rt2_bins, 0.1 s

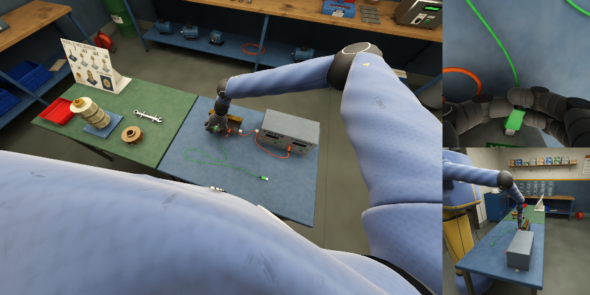R 575 308 37, -4 18 -98, -39 91 18, 1, tips 0 -15 157, 15 -1 156, -15 18 161. Base. Camera 114 28 863, 40 20 -89, 45 -89 0

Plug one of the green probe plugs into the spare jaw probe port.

0 129 128 128 128 128 128 255 128 130 127 128 127 127 128 127 127 128 128 128
